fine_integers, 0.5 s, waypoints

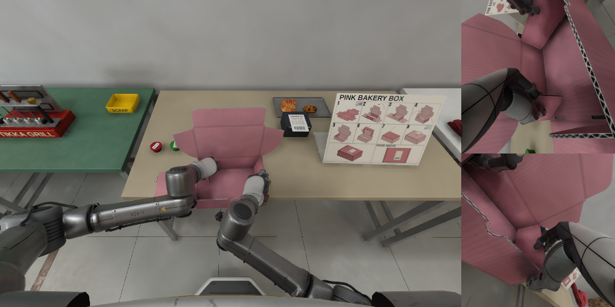R 465 -116 75, 25 -50 -83, 94 -9 34, 64, tips 12 11 134, 27 87 135, 3 95 134, -11 44 70. L 566 106 55, 50 29 -82, -52 86 -2, 1, tips 17 -42 134, 26 -59 135, 7 -58 134, -11 -47 60. Base. Head 0 52. Camera 127 1 731, 62 0 -79, 0 -100 0
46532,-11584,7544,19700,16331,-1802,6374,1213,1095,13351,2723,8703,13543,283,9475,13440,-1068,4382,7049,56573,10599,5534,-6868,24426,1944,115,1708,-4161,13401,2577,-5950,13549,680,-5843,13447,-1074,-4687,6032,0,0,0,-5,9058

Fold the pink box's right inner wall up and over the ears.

46543,-11595,6989,19731,16557,-2000,4892,1238,1303,13341,2591,8523,13543,714,9020,13498,-1066,4381,7059,56617,10617,5399,-6876,24439,1957,2370,1546,-3078,13392,2566,-7017,13540,682,-7011,13541,-1070,-4536,6720,21,-12,-4,-8,9058
